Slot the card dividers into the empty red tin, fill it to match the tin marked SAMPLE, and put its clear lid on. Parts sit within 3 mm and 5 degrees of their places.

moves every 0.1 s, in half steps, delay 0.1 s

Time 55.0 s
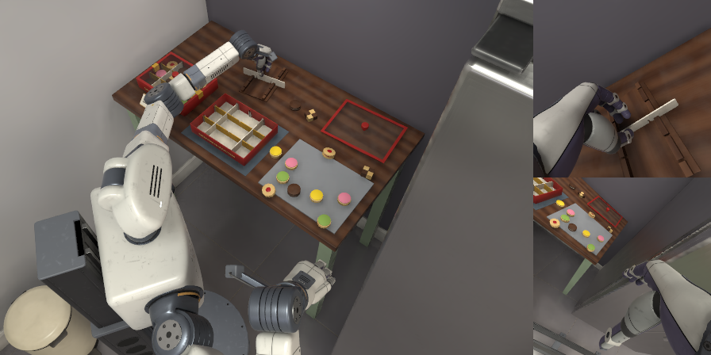C557 R509727326500600500559500581096t515488623i521606624m504606625r487607622l472604602e497725237 L491796563500600500452500412016t515469624i524438625m506437625r490460566l479461559e412764495

L500526500t500496500i500505500m500505500
L500520500t500496500i500505500m500505500
L500514500i500505500m500505500
Lt500496500i500506500m500505500
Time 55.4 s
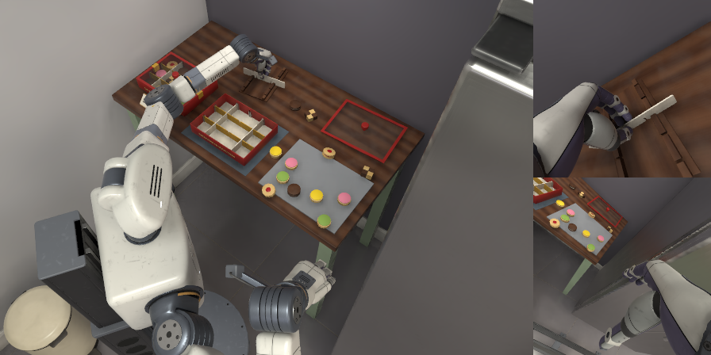C557 R509727326500600500559500581096t515488623i521606624m504606625r487607622l472604602e497725237 L491801563500600500452500412005t515464624i524444626m506444625r490460566l479461559e412765494

Lt500496500m500504500
Lt500499499i499502499m500501499
L500498500t500495498i499503498m500503498r500500499l500500499
L500496500t501490496i498504497m499504497r500500497l501500497
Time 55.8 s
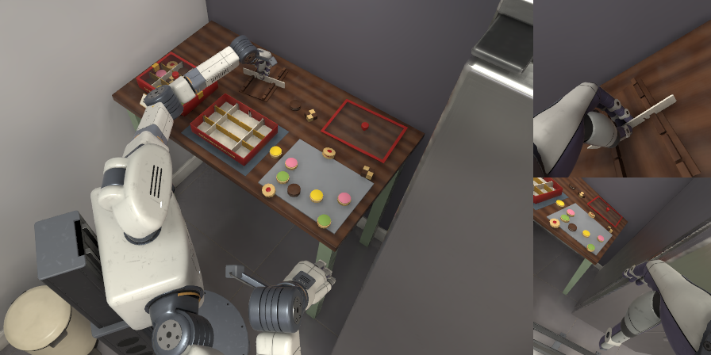C557 R509727326500600500559500581096t515488623i521606624m504606625r487607622l472604602e497725237 L491802563500600500452500412000t515462625i524448626m507447626r490460566l479461559e412765494

L500486500t501489496i499505498m499505497
L501472498r500500497l501499497
L499454496500506500500m500505498r500500497
L494442487500516500500t501491497l500500498
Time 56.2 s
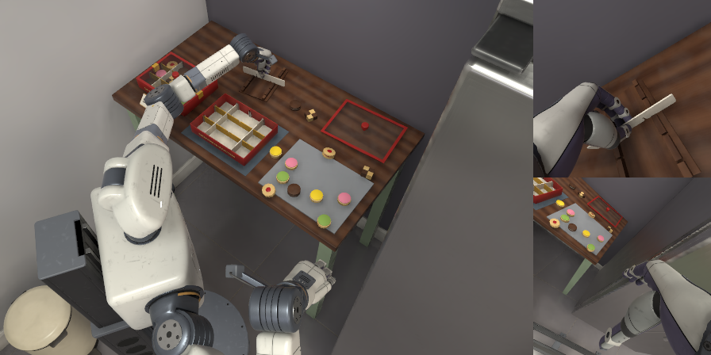C557 R509727326500600500559500581096t515488623i521606624m504606625r487607622l472604602e497725237 L491799563500600500452500412000t515461624i524448625m506448625r490460563l479461556e412765494

L483446467501534498500i498505498r500500497l500500498
L475460448501548498500
L477476448501544498500r500499497l500499498e425448503
L484490459499534497500e441444501
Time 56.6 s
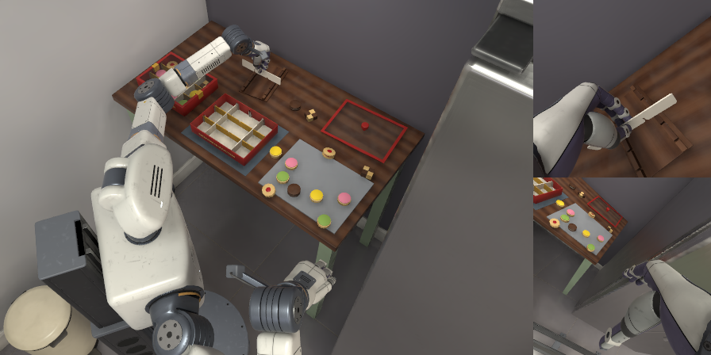C557 R509727326500600500559500581096t515488623i521606624m504606625r487607622l472604602e497725237 L488788557501600501434501425000t515461624i523448625m507448625r490460559l479460554e403759495

L488498467498528499500e456448500
L488500467498528499500r500499498l500499499e460462495
L488498460499530497500e469498492
L482500452499536497500e475546486
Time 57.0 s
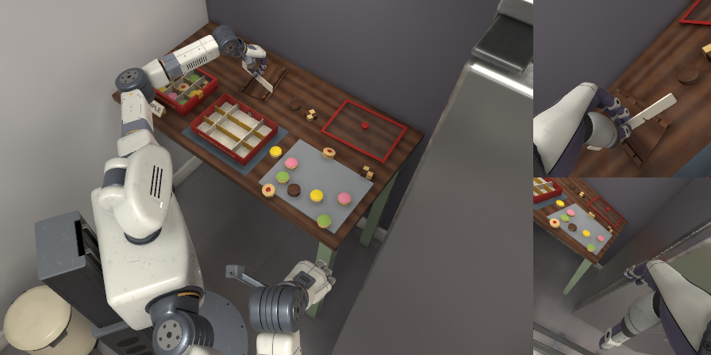C557 R509727326500600500559500581096t515488623i521606624m504606625r487607622l472604602e497725238 L485787549501600500419501442000t515461624i523448625m507448625r490459557l478459552e392748495

L475502448498540499500r499498499l500499499
L471500442501548498500
L470498431501556498500
L468500424501558498500
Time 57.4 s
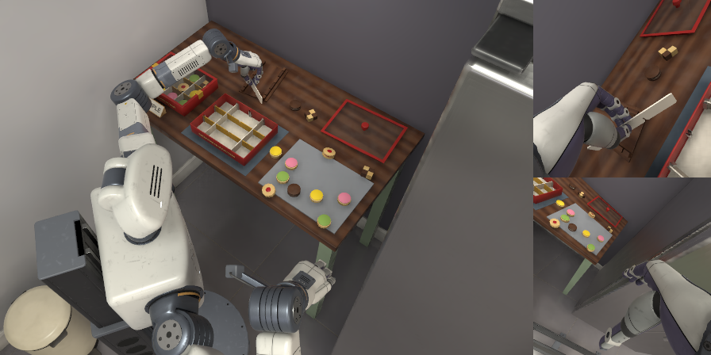C557 R509727326500600500559500581096t515488623i521606624m504606625r487607622l472604602e497725237 L480787538503600500405503468000t515461624i523448625m507448625r490457556l478458551e387760492

L469500422499560497500
L469500422499562497500
L470500425498560499500
L469500422498562499500
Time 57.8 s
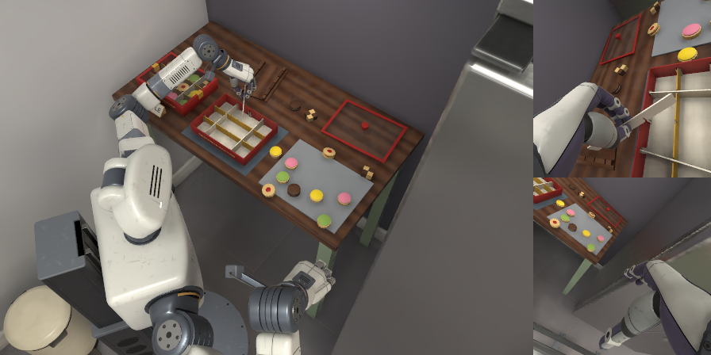C557 R509727326500600500559500581096t515488623i521606624m504606625r487607622l472604602e497725237 L473787522505600499401505511000t515461624i523448625m507448625r490457556l478458551e384770487

L469500422498562499500
L473504430499556497500e492508493
L478512440498546499500
L486512460498530499500
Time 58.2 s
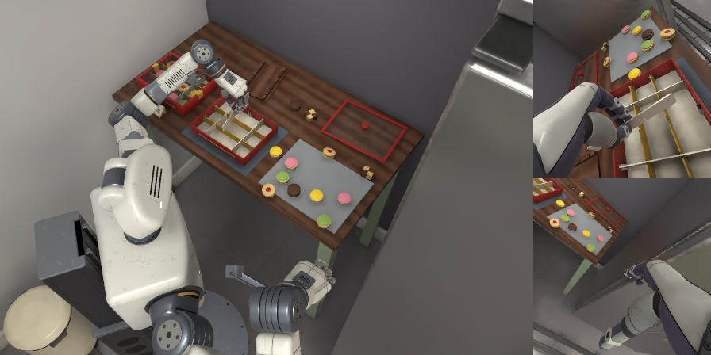C557 R509727326500600500559500581096t515488623i521606624m504606625r487607622l472604602e497725237 L467787506505600497415506552000t515461624i523448625m507448625r490457556l478458551e382773485

L494506481500514500500
hold
hold
hold
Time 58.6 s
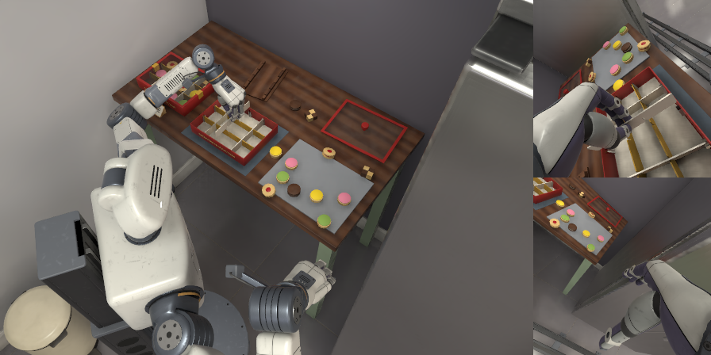C557 R509727326500600500559500581096t515488623i521606624m504606625r487607622l472604602e497725238 L465789501505600496423506563000t515461624i523448625m507448625r490457556l478458551e382774484

L502508501498502499500
L501520503497502497500
L499524502
L500522500
L500514500
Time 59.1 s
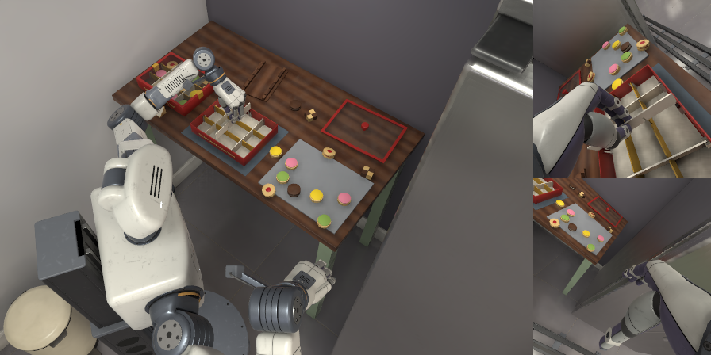C557 R509727326500600500559500581096t515488623i521606624m504606625r487607622l472604602e497725238 L465792501506600495423508564000t515461624i523448625m507448625r490457556l478458551e382776483

hold
hold
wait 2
L500502500503500499500
L500506500
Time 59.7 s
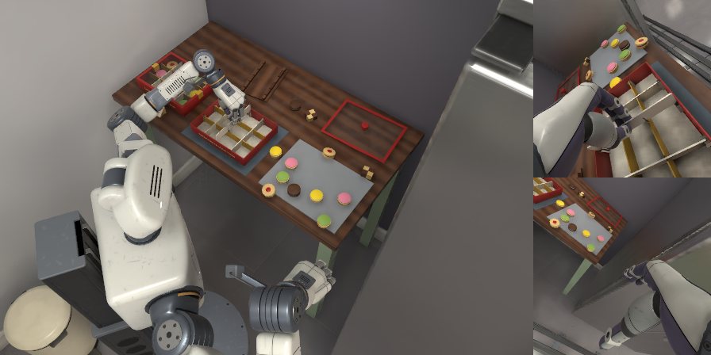C557 R509727326500600500559500581096t515488623i521606624m504606625r487607622l472604602e497725238 L465793501506600495423508564000t515461624i523448625m507448625r490457556l478458551e382777482

L500510500501500498500
L500512500
L500512500
L500512500
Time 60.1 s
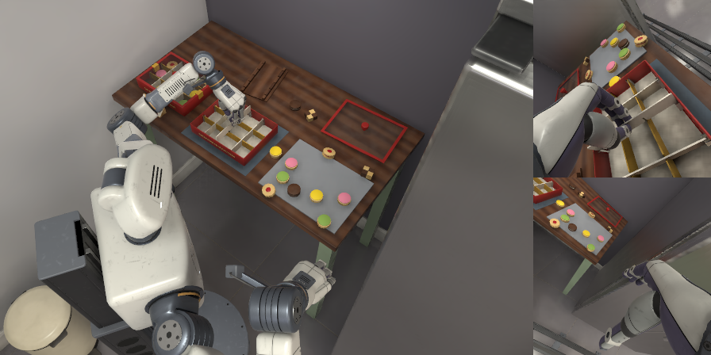C557 R509727326500600500559500581096t515488623i521606624m504606625r487607622l472604602e497725238 L465795501507600496423508564000t515461624i523448625m507448625r490457556l478458551e381778482

L500512500
L500512500
L500512500
L500512500
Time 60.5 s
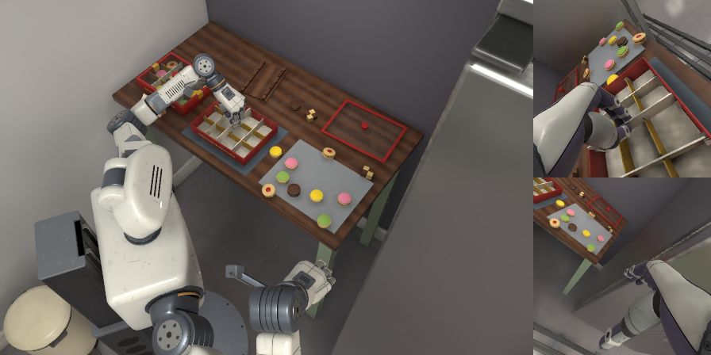C557 R509727326500600500559500581096t515488623i521606624m504606625r487607622l472604602e497725238 L465797501507600496423508564000t515461624i523448625m507448625r490457556l478458551e381779481

L498512499
L498512499
L501512498
L500512500
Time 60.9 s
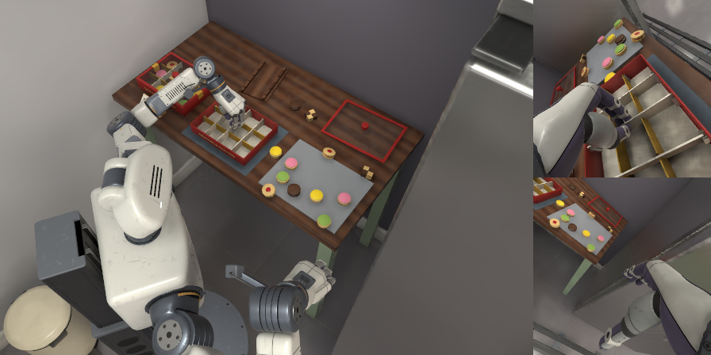C557 R509727326500600500559500581096t515488623i521606624m504606625r487607622l472604602e497725238 L465800501507600496423508564000t515461624i523448625m507448625r490457556l478458551e381780480

L500510500
hold
hold
hold
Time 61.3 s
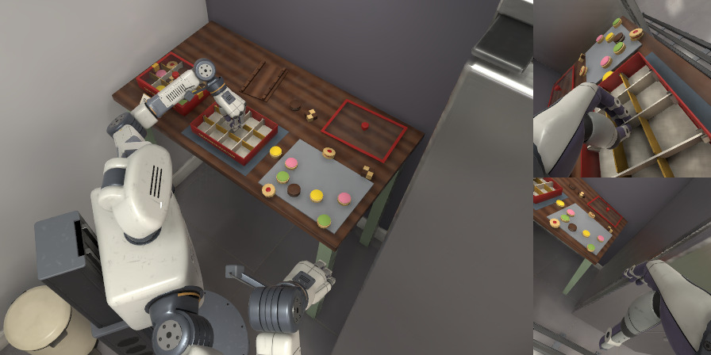C557 R509727326500600500559500581096t515488623i521606624m504606625r487607622l472604602e497725238 L465802501507600496423508564000t515461624i523448625m507448625r490457556l478458551e380781480

Lt501493498i500503499
Lt500497499i500501499m500502499
Lt500501500i500499500m500499500
Lt500503500i500497500m500497500
Lt500504500i500496500m500495500
Lt500508500i500491500m500490500r500502504l501502503
Lt500505500i500493500m500493500r500501504l500501503
Lr500502507l500501503
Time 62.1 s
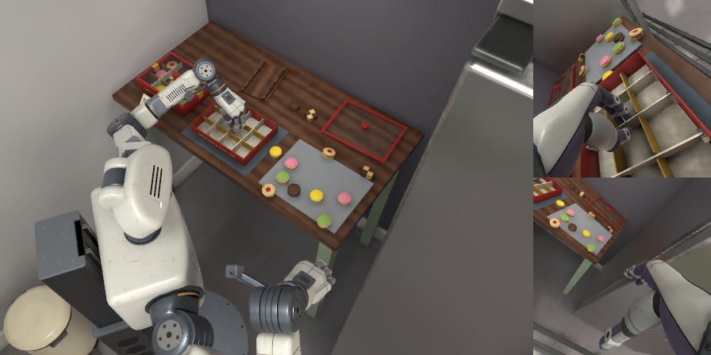C557 R509727326500600500559500581096t515488623i521606624m504606625r487607622l472604602e497725238 L465802501507600496423508564009t515466624i524442625m507442625r490457557l478458551e380781479

Lr500500504l501503504
L500484500r500499503l501502504
L500464500r500500502l501501503
L500454500r500500502
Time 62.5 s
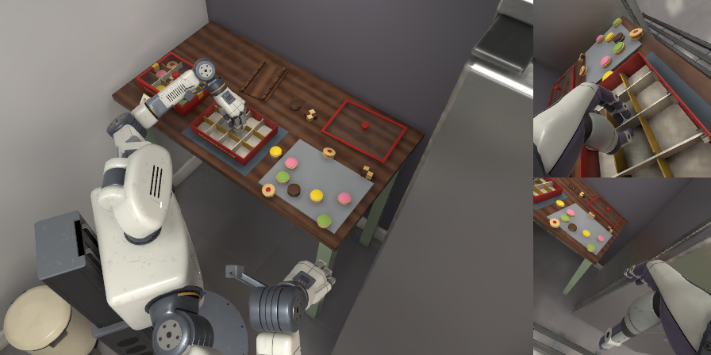C557 R509727326500600500559500581096t515488623i521606624m504606625r487607622l472604602e497725238 L465801501507600496423508564016t515469624i524438625m507438625r490458563l479461557e381780480

L501456498l500500502
L500470500r500501501
hold
Lr500501501
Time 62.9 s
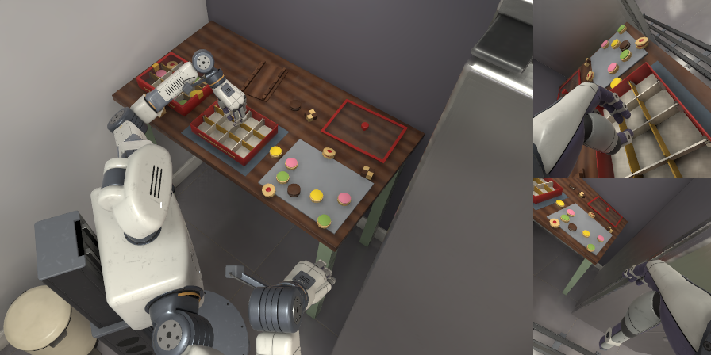C557 R509727326500600500559500581096t515488623i521606624m504606625r487607622l472604602e497725238 L465793501507600496423508564016t515469624i524438625m507438625r490459565l478461559e381777482

hold
Lt500500501
Lt500503501i500495501m499502499
Lt500514503i499482503m498512489
Lt500529502i497470502m499520470
Lt500535499i494468499m500513460
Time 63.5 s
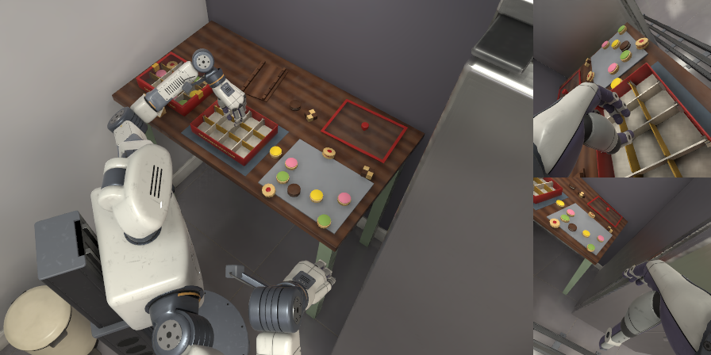C557 R509727326500600500559500581096t515488623i521606624m504606625r487607622l472604602e497725238 L465792501507600496423508564022t515474625i524431627m505443621r490460566l478461559e382777482

Lt500529496i495475496m501504465
Li494487496
Lm501500493
Li498498499m500500498
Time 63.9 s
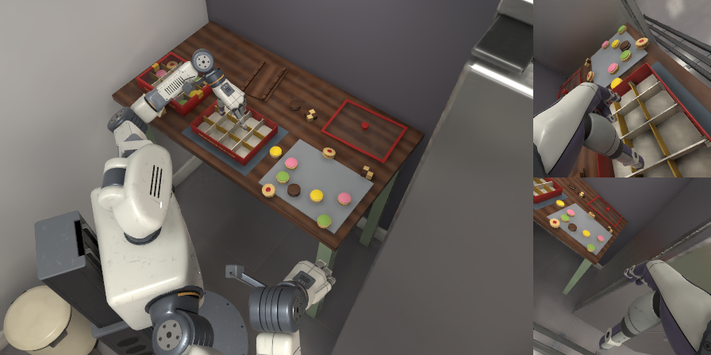C557 R509727326500600500559500581096t515488623i521606624m504606625r487607622l472604602e497725238 L465793501507600496423508564067t515508624i518397625m506456579r490460566l478461559e382777482

Lm500500499
hold
L507500498t500490502i500506501
L535500490499494504500t500484501i500512501
L568500480497490508500t500485501i500511500
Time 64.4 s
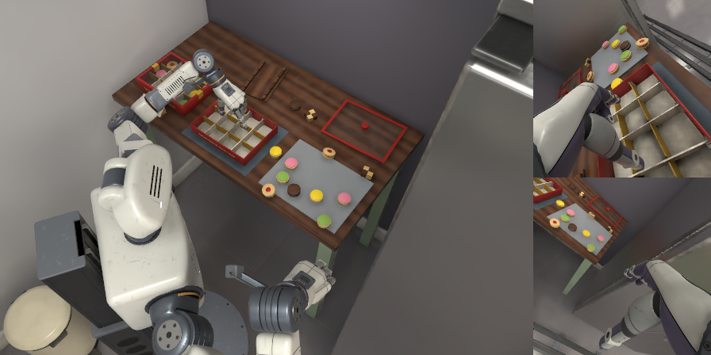C557 R509727326500600500559500581096t515488623i521606624m504606625r487607622l472604602e497725238 L466793500507600496423508563062t515507624i515402626m506456575r490460566l478461559e382777482

L589498473497486509500t500490500i500507499e536448539
L596498471497484509500t500488500i500508499
L594500472497484508500t500489500i500511500
L587500474497484508500t500497500i500503500m500500499e561472526
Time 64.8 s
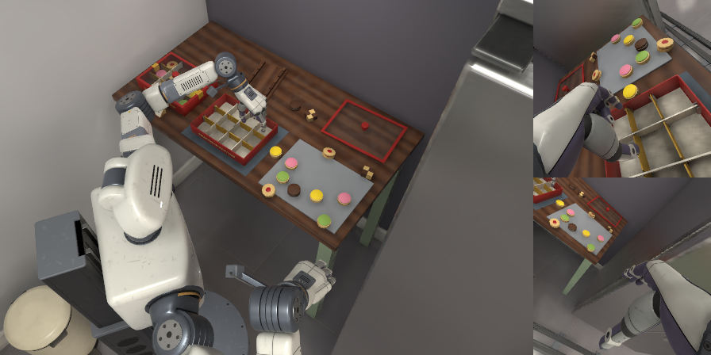C557 R509727326500600500559500581096t515488623i521606624m504606625r487607622l472604602e497725237 L482792495501600494417504556043t515492625i515412625m506456575r490460566l478461559e389767490

L582500476498486506500i500501500e577520509
L584500475498486506500t500501500i500502500e595556493
L600500470497484509500t500495499i500508499m500500499r500500499l501499499e618558486
L621500464496480511500t500499500i500502500m500500501r500500501l501500500
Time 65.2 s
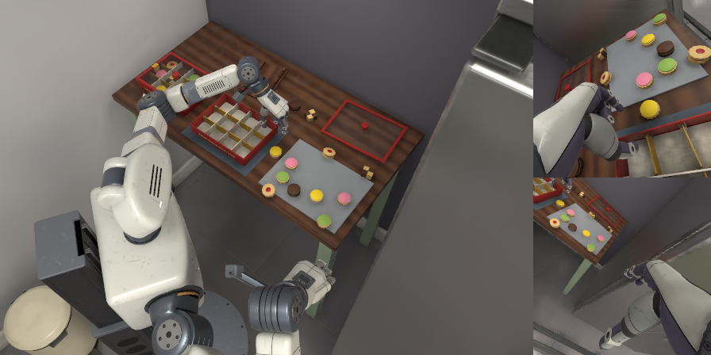C557 R509727326500600500559500581096t515488623i521606624m504606625r487607622l472604602e497725237 L501793489495600492411499546035t515488625i515419625m506456574r490460566l478461559e405769492

L634498458496480513500t500498500i500502500m500500501r500500501
L636498457498478514500i500499500
L633504460498478512500
L631512461498478512500
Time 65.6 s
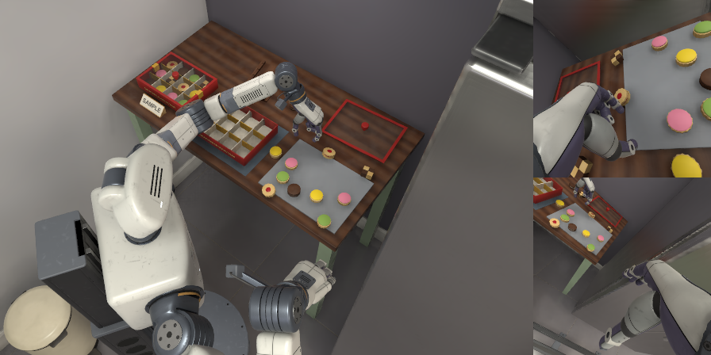C557 R509727326500600500559500581096t515488623i521606624m504606625r487607622l472604602e497725238 L529792480486598487406491532031t515485624i515422625m506456574r490460566l479461559e435774487

L598532471497482509500
L556550485497486508500
L520546496
L502522501500496500500
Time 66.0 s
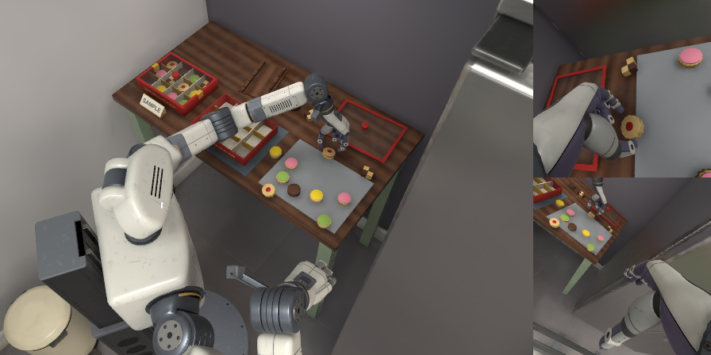C557 R509727325500600500559500581096t515488623i521606624m504606625r487607622l472604602e497725237 L546800474480597484404484521031t515485624i515422625m506456574r490460566l479461559e456773478

hold
hold
L498514499496500501500t500496500i500503500
L496526501491500501500t500495500i500505500
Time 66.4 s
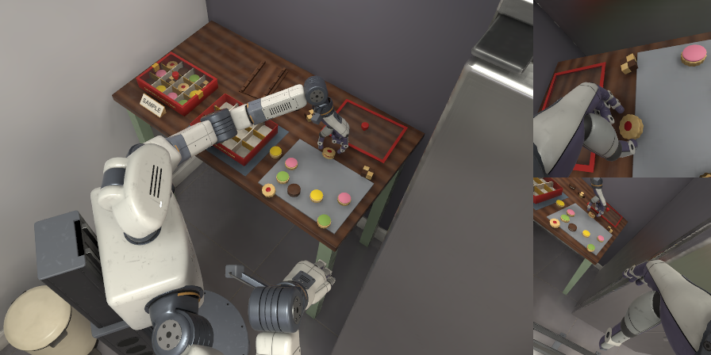C557 R509727326500600500559500581096t515488623i521606624m504606625r487607622l472604602e497725237 L546801474481597483403484520031t515485624i515422625m506456574r490460566l479461559e456774478

L496522501t500495500
L497506501t500496500i500504500
Lt500499500i500499500
Lt500497499i500503500m500500499r500500499
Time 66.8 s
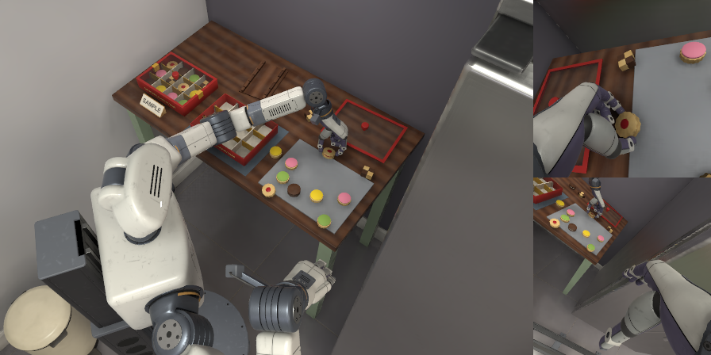C557 R509727326500600500559500581096t515488623i521606624m504606625r487607622l472604602e497725237 L545804474480596480403485521024t515480625i515425625m506456574r490460566l479461559e455776477

Lt500495499i500505499m500500497r500500497l500500498
Li500507499
Lm500500497r500500497l501500497
Lt501495499m500500497r500500497
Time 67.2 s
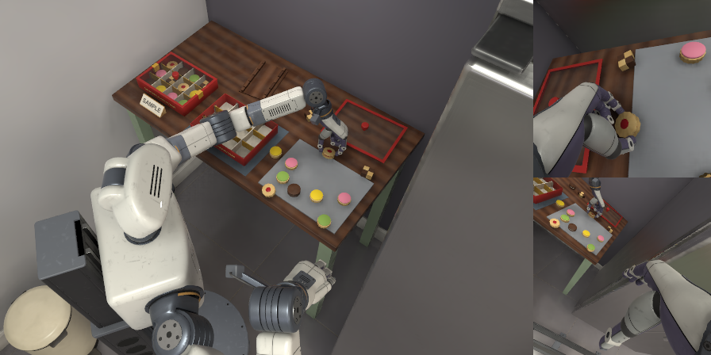C557 R509727326500600500559500581096t515488623i521606624m504606625r487607622l472604602e497725237 L545804474480596480403484521023t515479624i515426625m506456572r490460564l479461558e455776477

L500496500m500500497r500500497l501499498
L500488500m500500497l500499498
L497462501501498498500
L484436505503496497500t499495500i501505500m500500498r500499498l500499499
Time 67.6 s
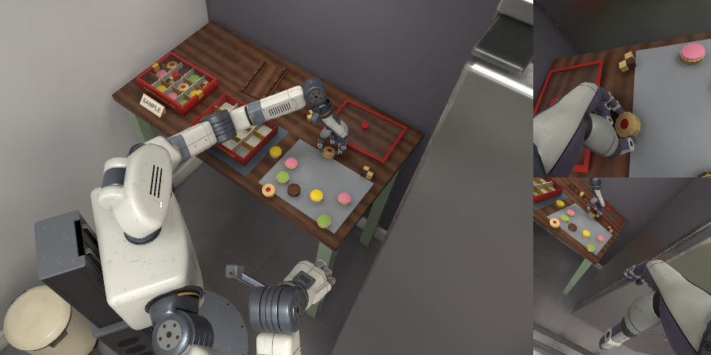C557 R509727326500600500559500581096t515488623i521606624m504606625r487607622l472604602e497725237 L545803474480596480403485521023t515479624i515427625m506456568r490460561l479460555e455775477

L444430515506492496500
L403442525509488492500
L376468533511486493500
L367488538511486493500
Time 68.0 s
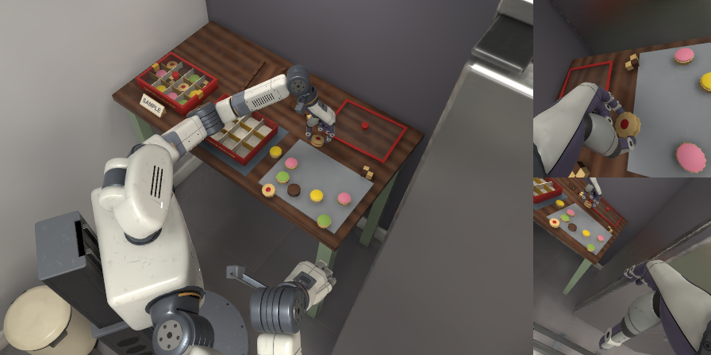C557 R509727326500600500559500581096t515488623i521606624m504606625r487607622l472604602e497725237 L532790478486598484402488513023t514480625i515426626m506456566r490459559l479459554e444774484

L370500537509486492500
L376502533508488494500
L397500525508490496500e362436522
L420500520507492498500e388430514
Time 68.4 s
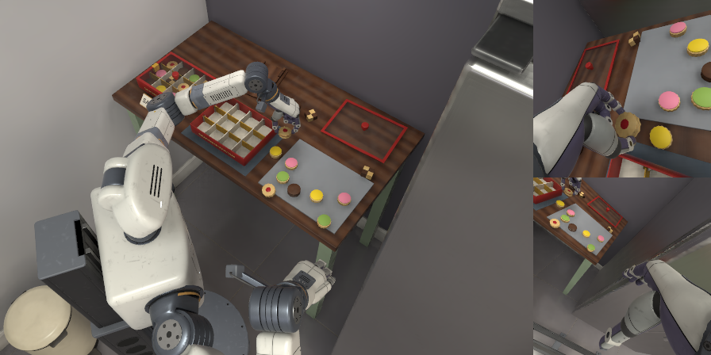C557 R509727326500600500559500581096t515488623i521606624m504606625r487607622l472604602e497725237 L505789486493599490400493503023t514480625i515427626m506456566r490459559l479459554e412771492

L436500517505494497500e418462498
L441502514505496497500e436510483
L429502519505494497500e447568462
L412502526506490496500t501495499r500499499e448600441
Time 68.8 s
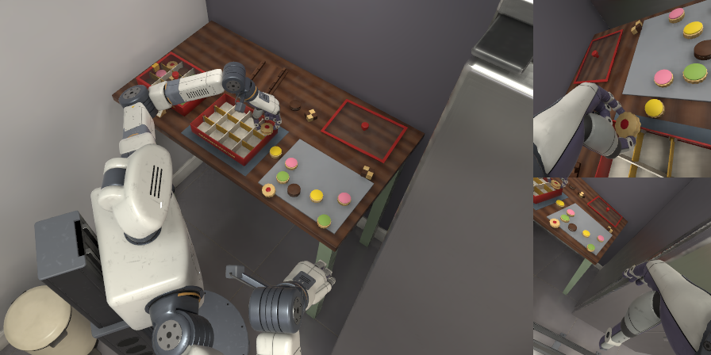C557 R509727326500600500559500581096t515488623i521606624m504606625r487607622l472604602e497725237 L492789490496600494400496499023t514480625i515427626m506456566r490459559l479459554e393763492

L400504528508488494500e442590433
L412512526508490496500e449568439
L433520518507494498500
L465516511504496501500
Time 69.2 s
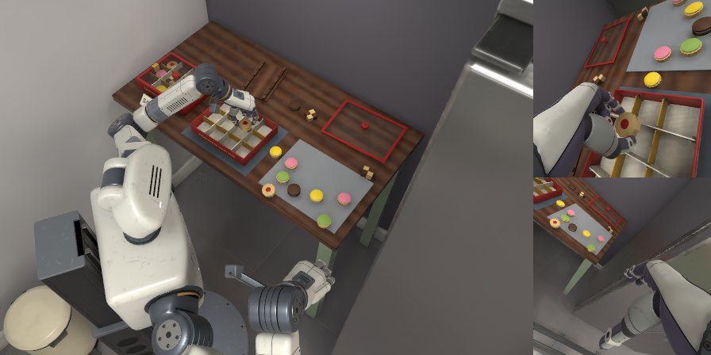C557 R508727326500600500559500581096t515488623i521606624m504606625r487607622l472604602e497725237 L475790495500600499400500492023t515479624i515426626m506456566r490458559l479459554e381781479

L488508504
hold
hold
L500514500
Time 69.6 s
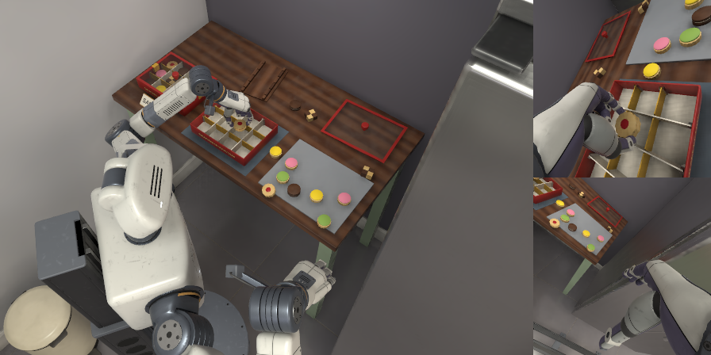C557 R509727326500600500559500581096t515488623i521606624m504606625r487607622l472604602e497725238 L470792496500600500401500490023t515479624i515426626m506456566r490458559l479459554e378785476

L500530500
L500536500
L500532500
L500520500
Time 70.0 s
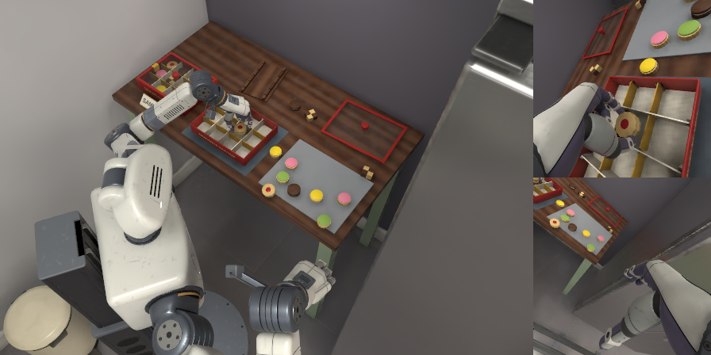C557 R509727326500600500559500581096t515488623i521606624m504606625r487607622l472604602e497725238 L470798496500600500401500490023t515479624i515426626m506456566r490458559l479459554e378787474

hold
hold
hold
hold
Lt500498500i500503500
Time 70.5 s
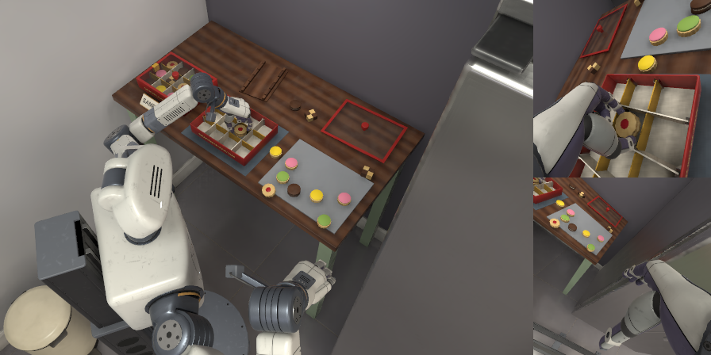C557 R509727326500600500559500581096t515488623i521606624m504606625r487607622l472604602e497725238 L470800496500600500401500490023t515479624i515426626m506456566r490458559l479459554e377788473

L500498500t500501500i500501500
L500494500t500502500i500498500
L503486499t500504500i500496500
L514468496500502500500t500504500i500496500
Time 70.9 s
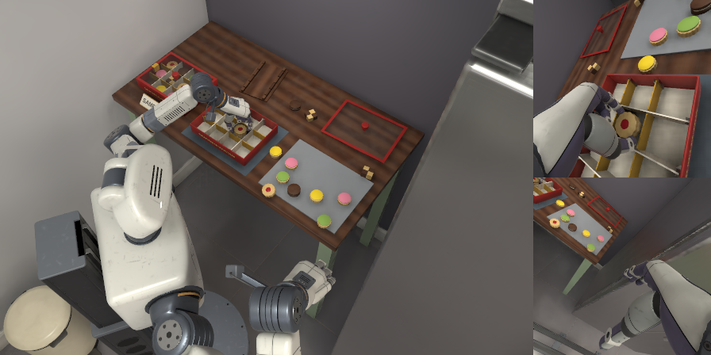C557 R509727326500600500559500581096t515488623i521606624m504606625r487607622l472604602e497725238 L470799496500600500401500490025t515481624i515426626m506456566r490458559l479459554e377787473

L531452489498506499500m500500502r500500502l500500502
L568458474496512501500m500500505r500501504
L601476462495514503500m500500506r500501505
L606490459495514503500m500500505r500501504l500500502
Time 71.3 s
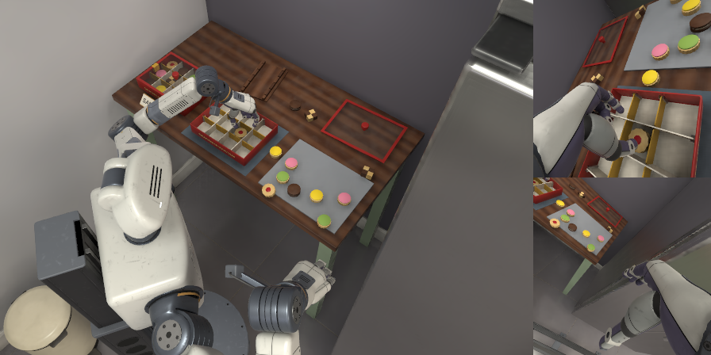C557 R509727326500600500559500581096t515488623i521606624m504606625r487607622l472604602e497725238 L475792494500600499400500493030t515484624i515422626m506456568r490458560l479459555e383781480

L596498464496512501500e569448546
L587500466496512499500r500500502l500500502e577480528
L587500466496512499500m500500501e599528505
L594500464496512501500l500501501e620552489
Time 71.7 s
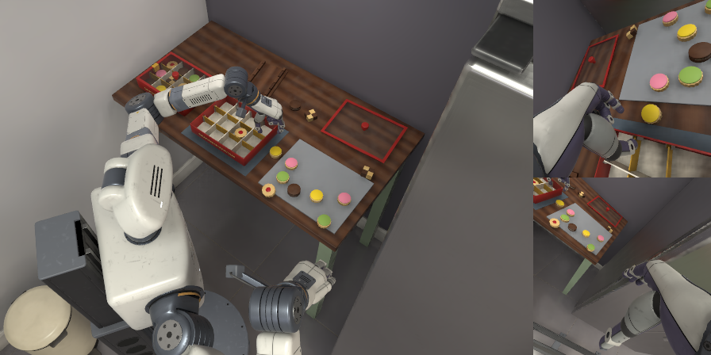C557 R509727326500600500559500581096t515488623i521606624m504606625r487607622l472604602e497725238 L498790485497600496400497504031t515485624i515422626m506456573r490460565l478460558e398770491

L606500459496514501500e629546479
L616500456496516501500e635528475
L621500452496516501500l501500501
L621498452496516501500
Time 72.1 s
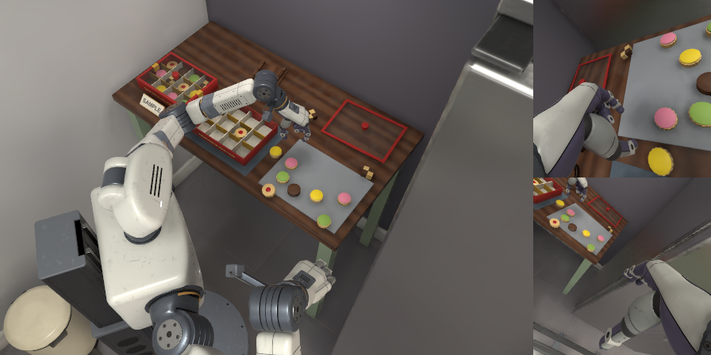C557 R509727326500600500559500581096t515488623i521606624m504606625r487607622l472604602e497725237 L519790477496600493401497514031t515485624i515422626m506456574r490459566l478460559e425778487

L621498452496518501500l501501501
L623500454496518501500
L621500453496516501500
L621500452494516498500
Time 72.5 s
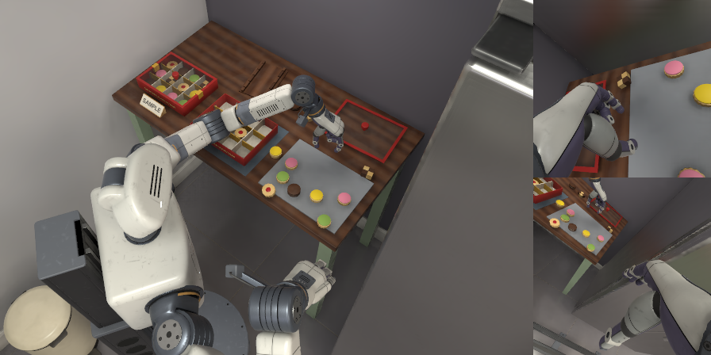C557 R509727326500600500559500581096t515488623i521606624m504606625r487607622l472604602e497725237 L544790466493599490404496527031t515485624i515422626m506456574r490459566l479461560e452777478

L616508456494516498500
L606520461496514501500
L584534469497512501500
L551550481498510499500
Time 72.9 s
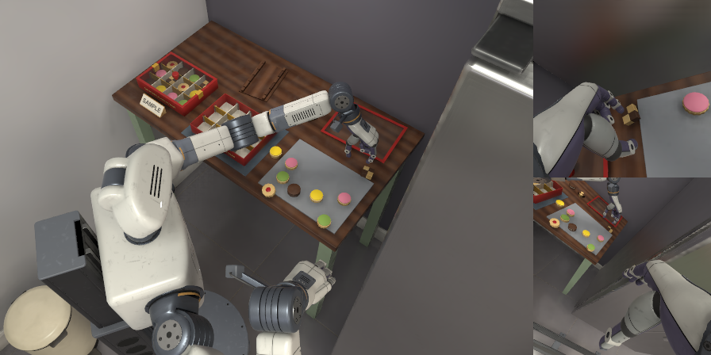C557 R509727326500600500559500581096t515488623i521606624m504606625r487607622l472604602e497725237 L568792457490599487408496538031t515485624i515422626m506456574r490459566l479461560e475767464

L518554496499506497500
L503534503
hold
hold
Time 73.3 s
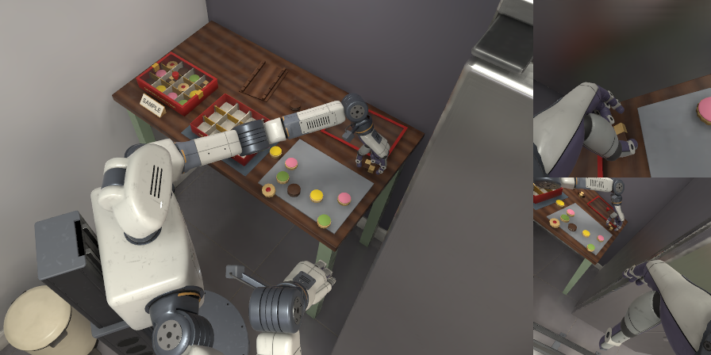C557 R509727326500600500559500581096t515488623i521606624m504606625r487607622l472604602e497725237 L575800454489599487410496543031t515485624i515422626m506456574r490459566l479461560e481764457

hold
L506496515508502494500t500498500i500503500
L510492527517502487500t501494499i501507499m500500498r500500498l500499498
L510500528518502485500t500497500i500503500m500501500r499500500l500499500
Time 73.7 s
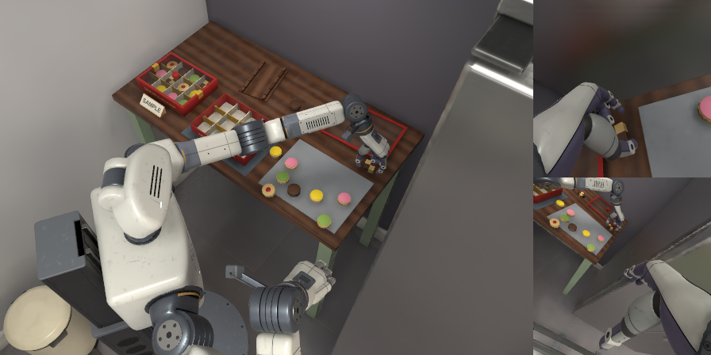C557 R509727326500600500559500581096t515488623i521606624m504606625r487607622l472604602e497725237 L575800454490599487410497543031t515485624i515422626m506456574r490459566l479461560e481764458

L507516523515502488500t500494499i500506499m500500498r500500499l500500499
L504514514509502492500t500501500i500498500m500500501r500500501l500500501
Li500498500
Ll500500501
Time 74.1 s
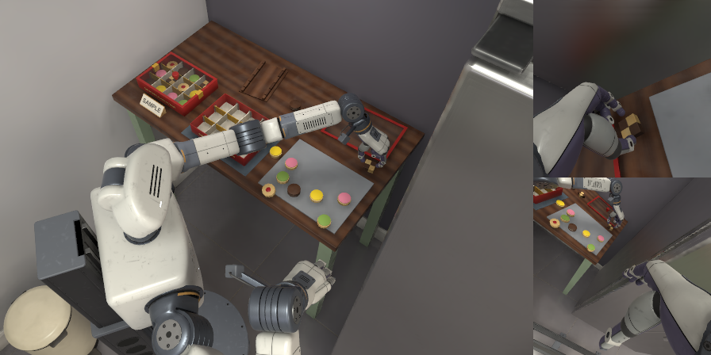C557 R509727326500600500559500581096t515488623i521606624m504606625r487607622l472604602e497725237 L578802460500600499411500545022t515479624i515428625m506457573r490460565l479461559e479766460

hold
L500502500t500496500i500504500
L500514500
L503524499t500495500i500505500
L503518499i500505500
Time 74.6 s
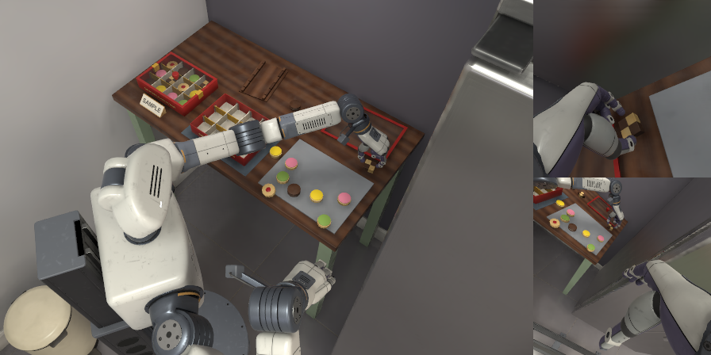C557 R509727326500600500559500581096t515488623i521606624m504606625r487607622l472604602e497725237 L578803460500600500411500545021t515479624i515428625m506457574r490460566l479461560e478767460

Lt500502500i500502500
Lt500497499i500503499m500500499r500500499l500500499
Lt500494499i500505499m500500497r500500497l500500497
Ll501500497
Lm500500497r500500497
